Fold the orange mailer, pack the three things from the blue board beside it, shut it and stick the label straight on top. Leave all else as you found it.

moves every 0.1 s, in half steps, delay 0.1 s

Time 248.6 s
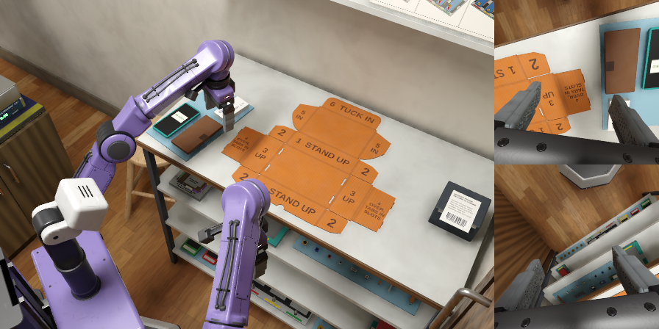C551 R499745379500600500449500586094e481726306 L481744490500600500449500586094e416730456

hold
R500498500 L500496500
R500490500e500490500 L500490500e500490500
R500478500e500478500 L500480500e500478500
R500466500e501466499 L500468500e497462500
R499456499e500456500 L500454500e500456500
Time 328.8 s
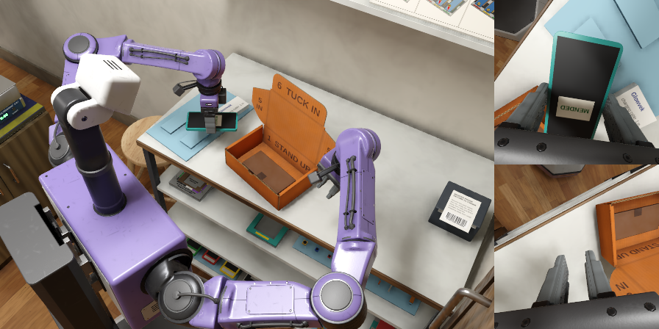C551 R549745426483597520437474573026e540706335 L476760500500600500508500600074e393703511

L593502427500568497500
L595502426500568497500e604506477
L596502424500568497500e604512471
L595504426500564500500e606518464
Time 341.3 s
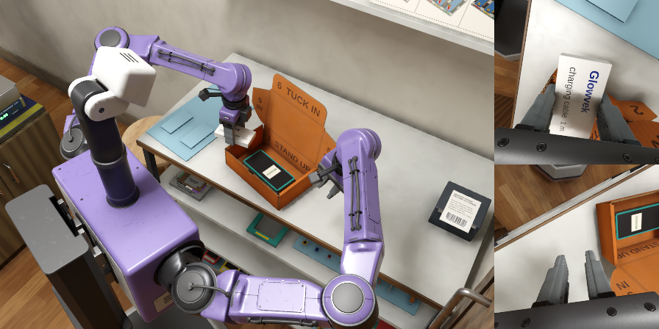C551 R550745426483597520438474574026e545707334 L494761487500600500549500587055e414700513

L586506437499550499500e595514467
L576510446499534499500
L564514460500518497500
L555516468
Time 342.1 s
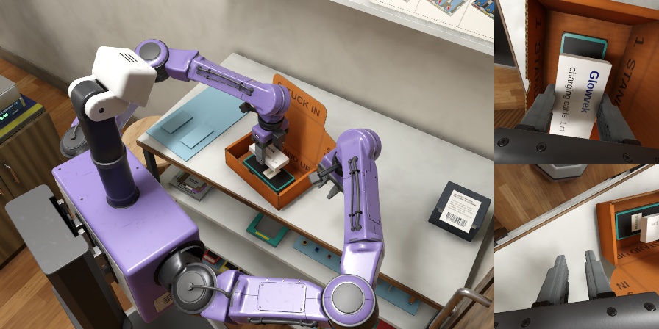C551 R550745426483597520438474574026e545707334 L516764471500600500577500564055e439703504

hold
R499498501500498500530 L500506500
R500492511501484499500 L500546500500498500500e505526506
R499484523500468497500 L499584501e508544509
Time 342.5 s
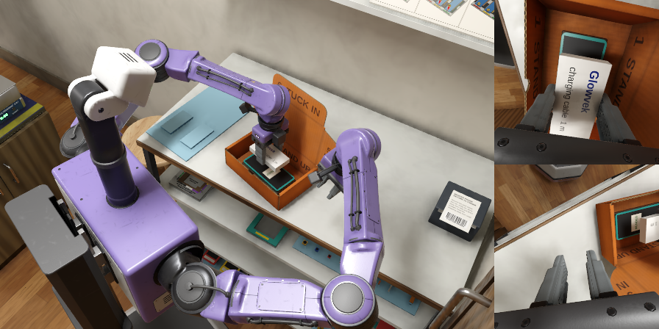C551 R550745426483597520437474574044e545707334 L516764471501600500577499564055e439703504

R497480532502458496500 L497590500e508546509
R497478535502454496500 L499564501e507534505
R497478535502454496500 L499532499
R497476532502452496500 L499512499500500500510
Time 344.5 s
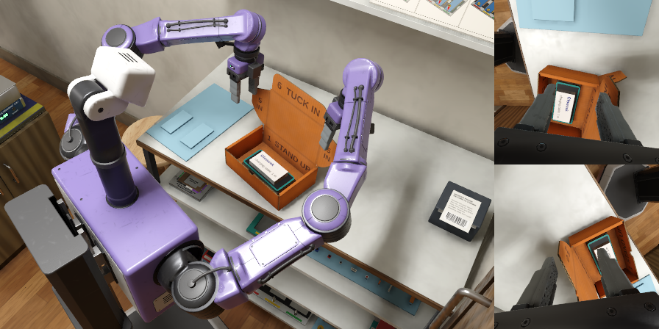C551 R556731454483599497413484453056e539702380 L499735506495599490576511565056e420696510

R521496519502470496500 L569484548497500503500
hold
hold
hold
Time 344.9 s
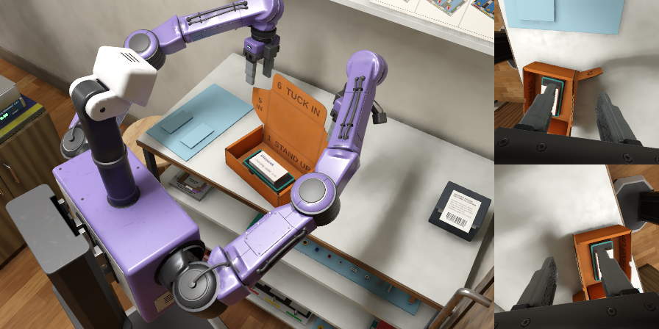C551 R560731458486599495425486436056e534701388 L509731517492599487575515564056e434696503

hold
R477498469 L471500478
R453498440 L441500454500500500536
R437500417501508499500 L419502428501500499500e399490542
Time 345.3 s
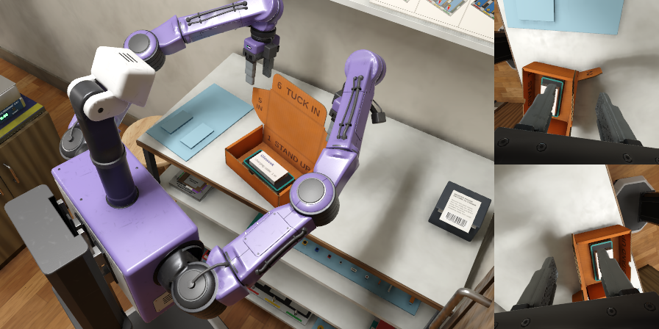C551 R559731457486599495425486436056e535701386 L508731516493599487575514564056e433695504

R437502417506520497497 L420506411e408496533
R453510435509532497500 L455524405506500497500e447504519
R473516457509540497497 L501546404506500497500
R488520473509542497500 L538560405509500495500
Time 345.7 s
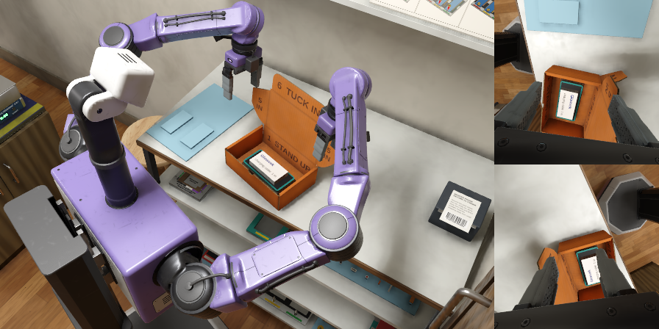C551 R549731444488599499419490443053e543699365 L496732502494599489575511565092e417694510

R497520479509544497497 L553564404509500495500
R496518481509544497500e509512451 L554564406510500493500e559512484
R495514483510544496497e507512455 L554566406510500493500e566514480
R496514487510544496500e504512458 L556574416509500495500e567522478
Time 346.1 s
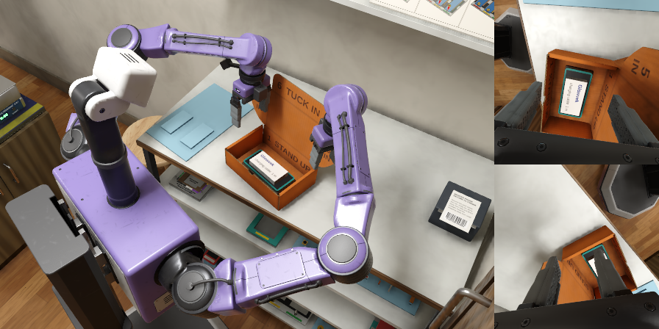C551 R548734439491599507406494465047e545701354 L504743486497600495576506565092e424695508

R498516489510544496497 L555584427506500495500e566528477
R500518489510544496500 L549598447e559542484
R500516489510544496497 L539610466e548550491
R499516490510544496500 L526620484501500499500e537560499
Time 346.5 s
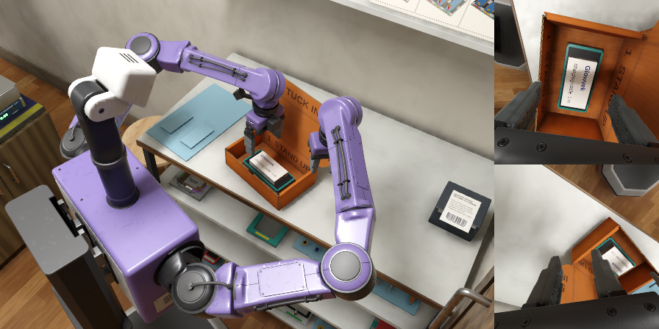C551 R547737437497599515400498491041e545702347 L513756473499600500576501565092e435700504

R499514490509544495500 L513624493e525562504
R499516490509544495500 L504602499e514554506
R500516489510544493500 L500572500
R499516487512544495500 L499544501
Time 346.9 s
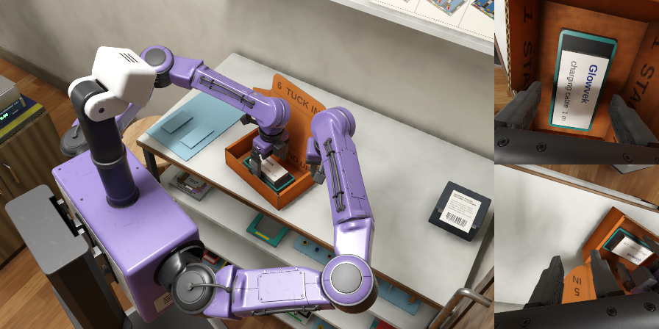C551 R548740435505598521402501518038e545703341 L516777471500600500576500565092e441710504

R499514487512544495500 L500532500
R499516487510544496500 L500522500
R500516489509544495500 L500512500500500500497
R499516490509544495500
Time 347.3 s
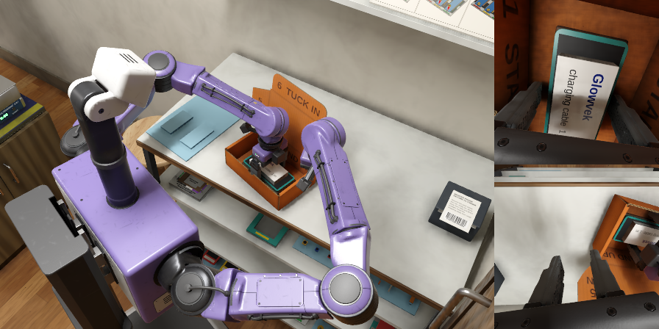C551 R547743433514596525410502544038e544703337 L516784471500600500576500565092e441713505

R500516489510542496500e498502486
R499518487510542496500e499504487 L500500500500500500497
R499518487510542496500 L500500500
R499514490507532496500 L500500500500500500497
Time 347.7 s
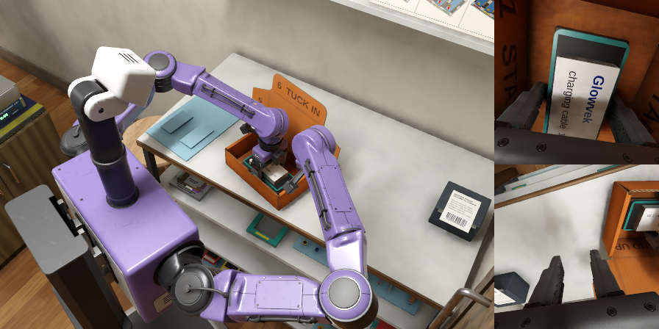C551 R548746431523594525425501566038e543703334 L516784471500600500576500565086e441713505

hold
L499500501500500500497
L500500500
L500500500500500500497
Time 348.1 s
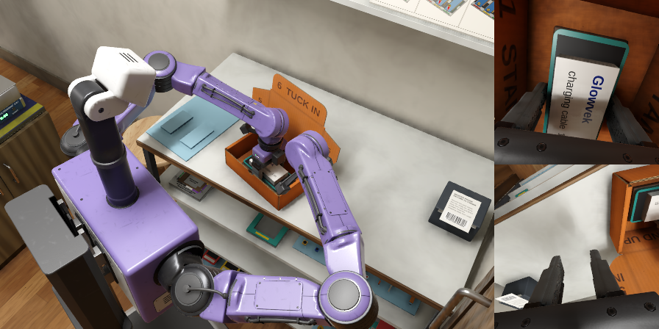C551 R547748430528593525435500576038e543702333 L516784471500600500576500565080e441713505

hold
L500492500499500499497
L499466499
R500500500 L499438499e493472498
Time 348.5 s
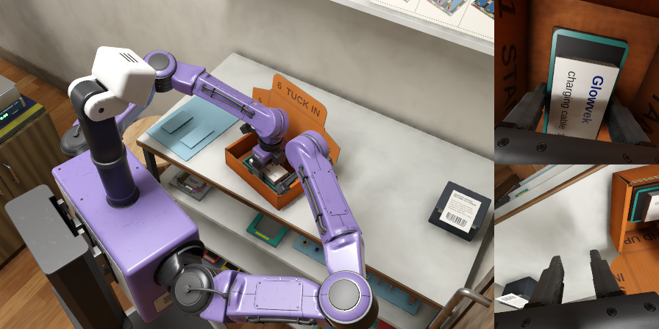C551 R548748430528593525434500576038e543702333 L516784471500600500576500565077e441713505

L499418499e493462495
L497412500e490462495
L490414504e485460498
L474424513
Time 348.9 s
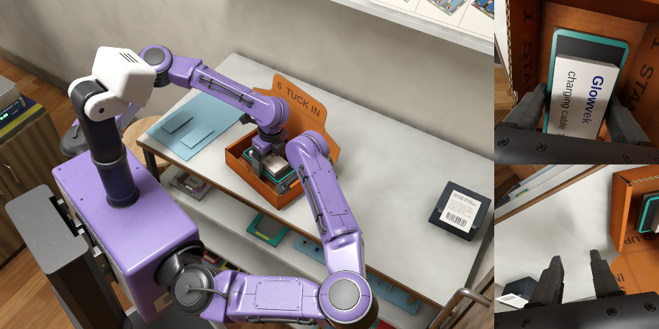C551 R548748430528593525434500576038e543702333 L516772471500600500576500565077e440708504

L448444529501492501500
L426464544501484501500
L417482555500470500500e415486538
L420490555500460500500e414494536
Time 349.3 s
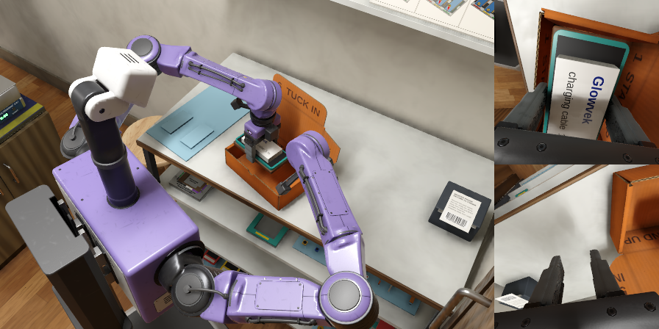C551 R548748430528593525434500575038e543702333 L511762474500600500574500567077e431701507

L426496555499454501500
L429498553500452503500
L432498553499452501500
L432498553500452500500
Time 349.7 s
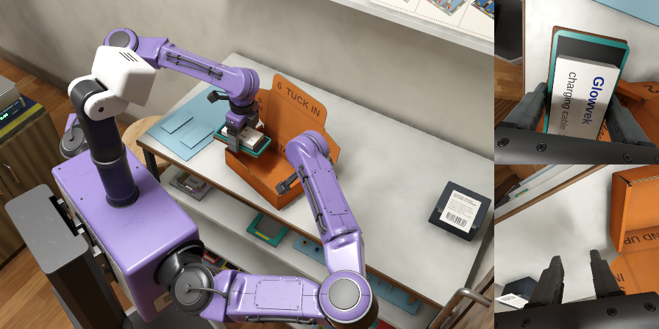C551 R548748430528593525434500575038e543702333 L496760484501600500554500584077e417700513

L432498553500452500500
L429498553501452501500e422510510
L430498551500452503500
L430500554500452503500
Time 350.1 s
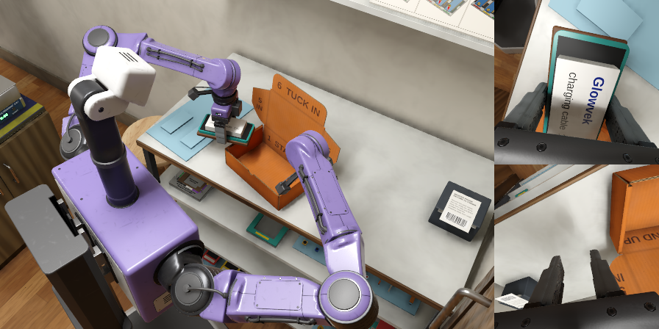C551 R548748430528593525434500575038e543702333 L485760492501600500531500595077e402700515

L431502555499452501500
R491506508503500497500 L431502555500452500500
R465528530510502488500 L433502554500452500500
R437552553518502478500e509500548 L433502554501452501500
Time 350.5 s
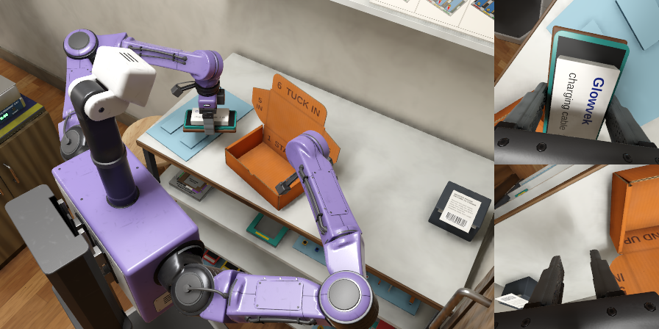C551 R548748430528593525434500575038e543702333 L473760501501600500503500600077e388703515

R417568569522500471500e513500573 L433502557500452503500
R419572572524498473500e512504587 L433504557499452501500
R442570564521498478500e511510582 L434504556500452500500
R473566553515500486500e509518571 L436508554500452500500
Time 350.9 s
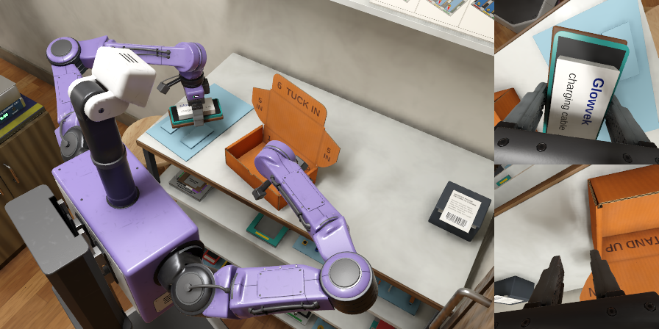C551 R536758440542584535435501576038e545702344 L460761512500600500471500596077e376709513

R501562540507500493500e508526550 L440518550501452501500
R520558530e509532533 L444530546500452503500
R530556527 L452546539500452503500
R533554527 L461560534501454501500
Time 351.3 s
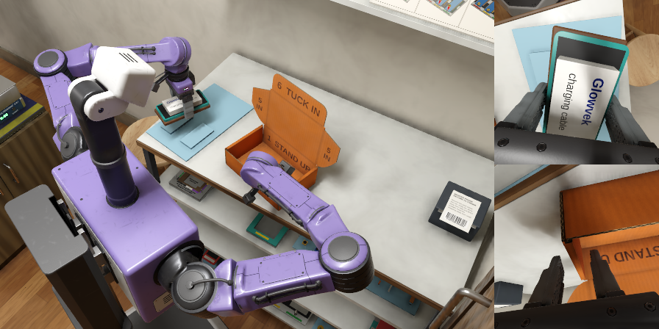C551 R533769449547579540435500576038e546706355 L450764520501600500446501584077e366717511

R534554525 L471576524500464500500
R529546522 L480580516500474500500
R518532513 L488568508
R508514506 L494544503
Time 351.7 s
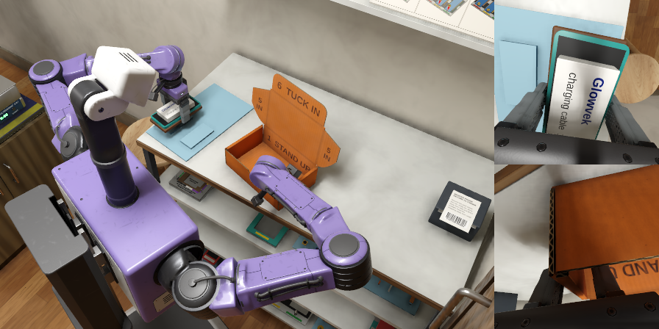C551 R538777453546579540435500576038e547711358 L444774525500600500429500570077e361724508

L499520499
L501508499501500499515
L501502499
L501500499500500500500
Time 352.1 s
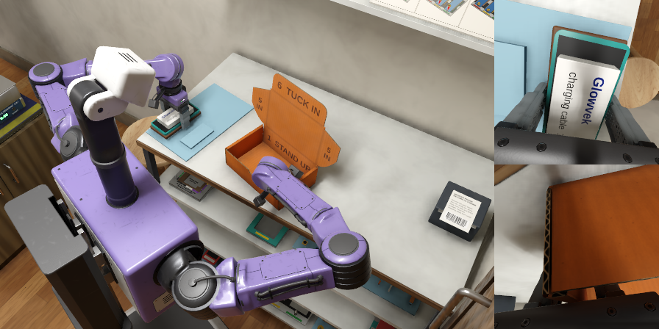C551 R540780454546579540435500576038e547711359 L443782526500600500426500567077e361725508

L500500500
hold
hold
R503502500501500499470 L500458500
L504416499501500501460
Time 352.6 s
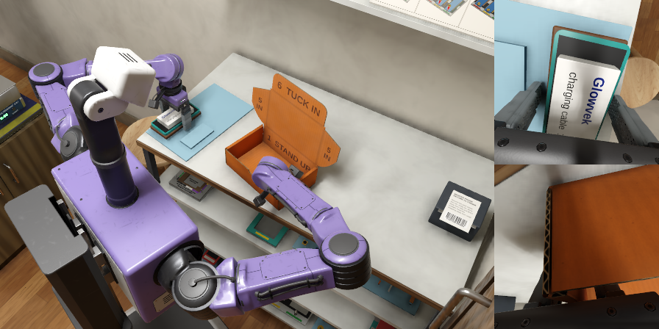C551 R540780454546579540435500576038e547711359 L443782526500600500426500567092e361725508

L523396487503500503460
L546410471505502506462
L572436455510504510500e578420528
R506502497 L590456444512506513500e599410528
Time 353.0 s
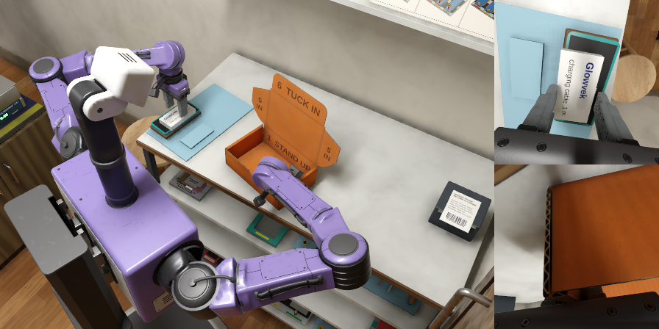C551 R540780454546579540435500576013e547712359 L446767524499600501426499567039e364719510

R520502489 L599470436512506513500
R538502479 L603472435514506512500
R551502469e505512452 L603474435514504512500
R554502467e505516446 L604472433514504512500
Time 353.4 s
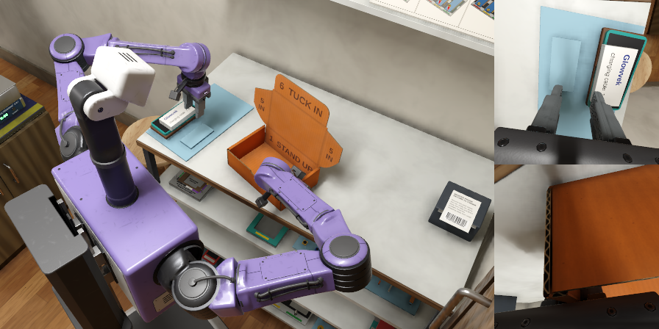C551 R542780453546579540435500576013e547712356 L462760514491599509429487569040e383703514

R554502467 L604474433514506512500e638436473
R551502469 L603478435512506510500e637448463
R536502477 L604488436512506510500e636460453
L606498437514506512500e638472443
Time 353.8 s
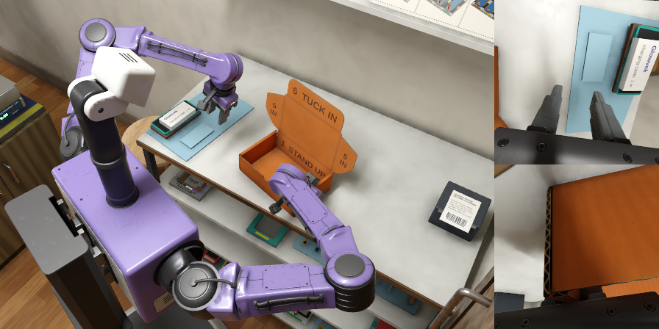C551 R551780447546579540435500576013e548714348 L480756503484597518433476570040e408691510

L606508437514506512500e638488434
L606518440514506512500e636502429
L607524442514506512500e629516421
L601524444512506510500e619524420
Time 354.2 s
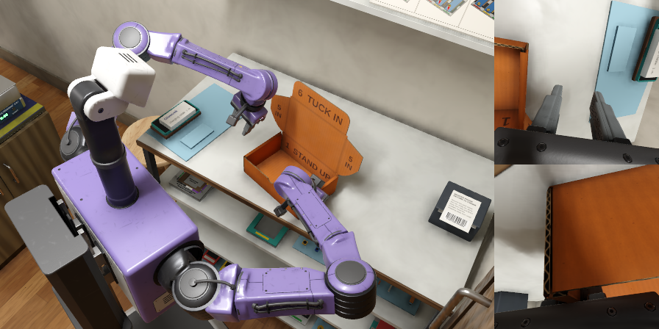C551 R553780446546579540435500576013e548714346 L498756492477594526437465569040e432687499

L572518460508504506500
hold
hold
L501500504
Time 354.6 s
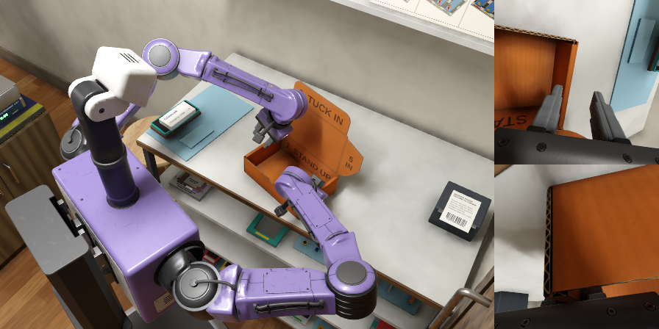C551 R554780446546579540435500576013e548714346 L512759484472591532441458569040e448691488

L500500503500500500500
hold
hold
L507526505
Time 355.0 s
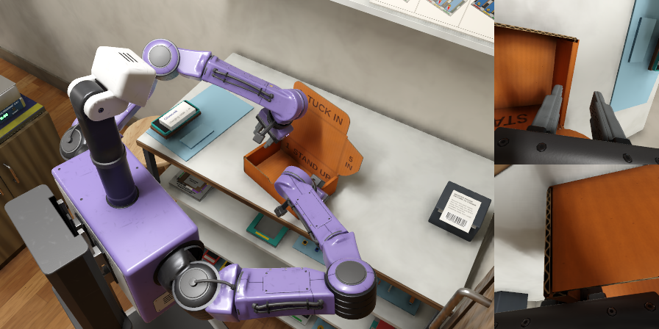C551 R554780446546579540435500576013e548714345 L512760485473591532441458569040e448691488

L512552508
L512562508
L507548505e510528507
L501526501
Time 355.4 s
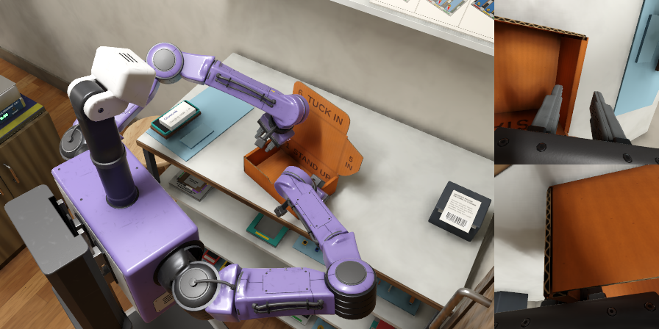C551 R554780446546579540435500576013e548714345 L513766485472591532441458569040e450694488

hold
hold
hold
L500500500500500500460
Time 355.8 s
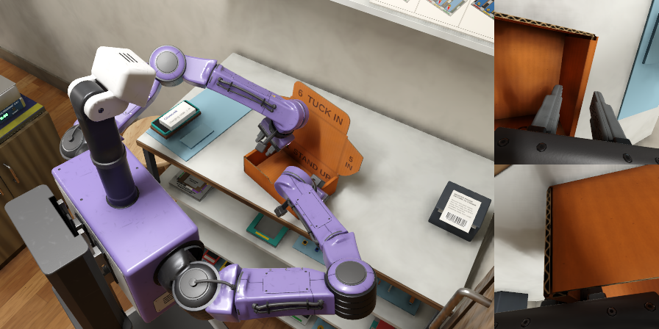C551 R554780446546579540435500576013e548714345 L513769486472591532441458569040e451696489

hold
hold
hold
hold
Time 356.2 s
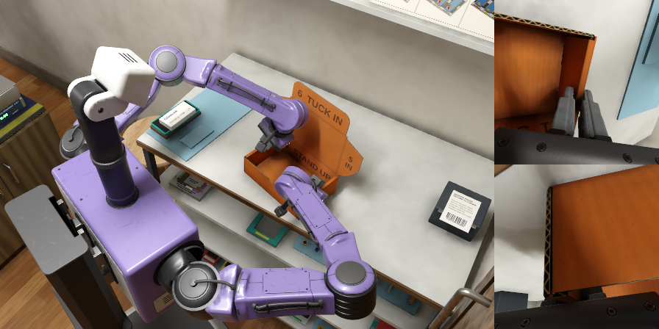C551 R554780446546579540435500576013e548714345 L513769486473591532441458569012e451696489

hold
hold
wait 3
L500502500499500499500
L501500499492500494500
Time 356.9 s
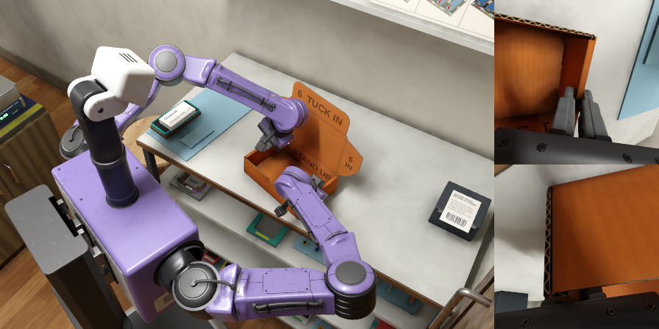C551 R554780446546579540435500576013e548714345 L513769486473591531441459569012e450696490

L501500499488500490500
L501500499485500487500
L501500499485500487500
L501500499482500487500
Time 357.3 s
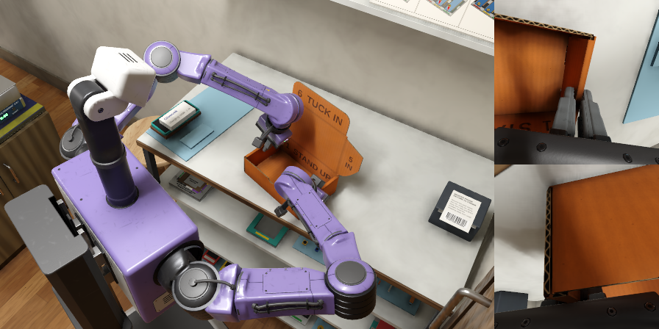C551 R554780446546579540435500576013e548714345 L513769486480595524438468572010e447696493

L501500499482500487500e470512533
L501500499482500487500
L501500499482500487500
L500500500482500487500
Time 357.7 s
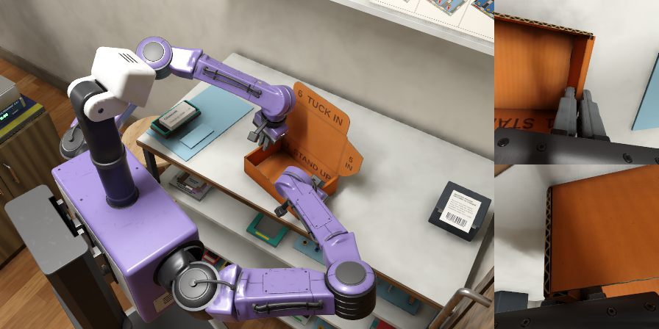C551 R554780446546579540435500576013e548714345 L514769485489598514436482575009e441698499

L500500500486500491500
L500500500
L500500500497500500500
hold
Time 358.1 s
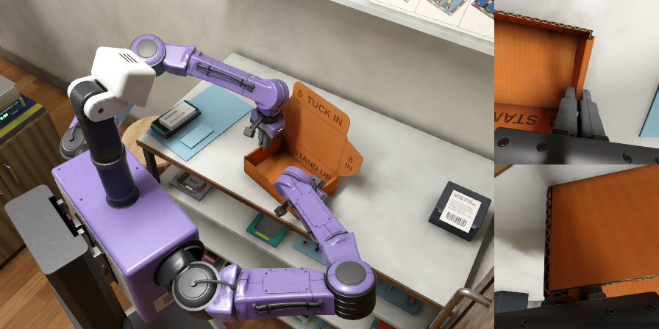C551 R554780446546579540435500576013e548714345 L514769485495600507435492576008e437699503

hold
hold
L500500500490500493500
L501498499481500485500e468522530
L501498499471500478500
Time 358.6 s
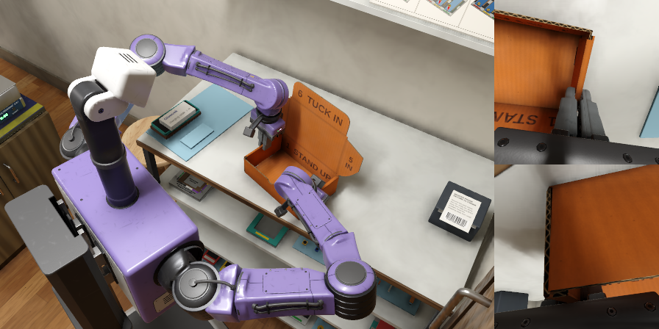C551 R554780446546579540435500576013e548714345 L514769485497600505435494576008e436699504

L501498499468500475500
L501498499466500475500
L501496499466500475500
L501496499467500476500
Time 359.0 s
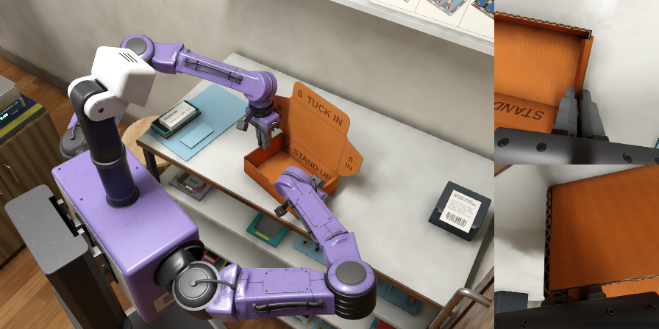C551 R554780446546579540435500576013e548714345 L514769485511599489436515575008e427705511

L500498497471500478500e455540525
L500498497479500486500
L500498497489500494540
L501498499496500498540
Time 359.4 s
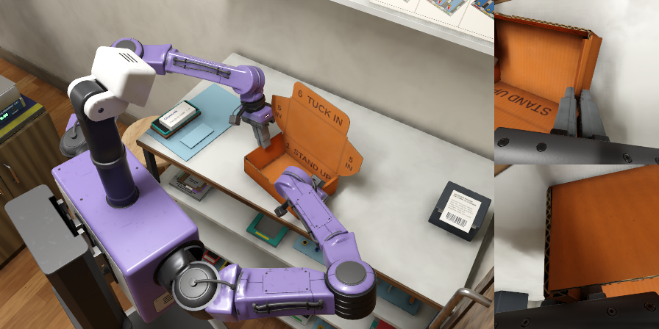C551 R554780446546579540435500576013e548714345 L514768485524594474439535571009e418711515

R500502500 L500500500497500500533
hold
L500496500500500503500
L501474499512500510500
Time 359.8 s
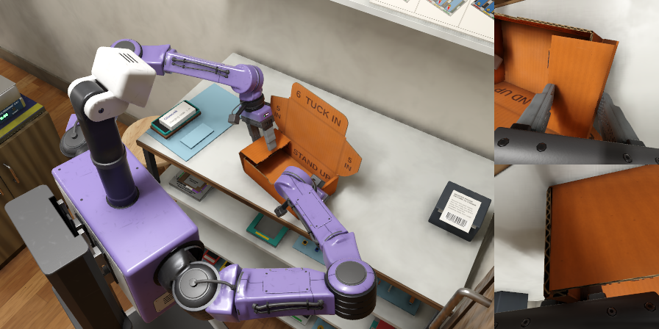C551 R554780446546579540435500576013e548714345 L514768485525593472440538570060e418711515

L502446496525500521500
L500426492534500528500e558426457
L501422486536500530500e561424449
L500446489526500522500
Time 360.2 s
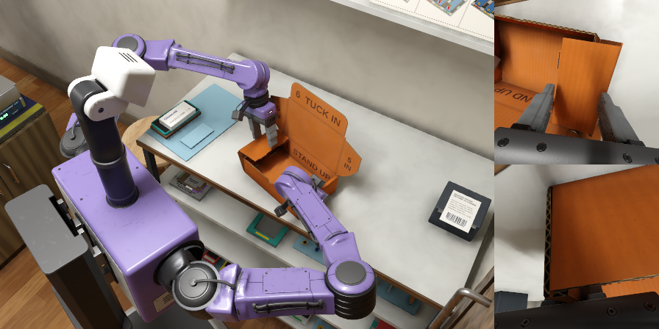C551 R554780446546579540435500576013e548714345 L514763485518596479437527573060e423703512

L500472494
hold
hold
hold
